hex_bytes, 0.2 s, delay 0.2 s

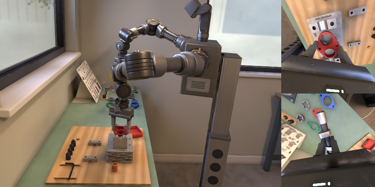R -110 407 1703, 0 100 0, 78 0 -62, 18. L -65 532 1081, 0 100 0, -93 0 38, 66. Base. Camera 1533, 2 30 95, 100 -6 0

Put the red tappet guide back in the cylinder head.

800800800800800800EDB80B803837800800800818800800800
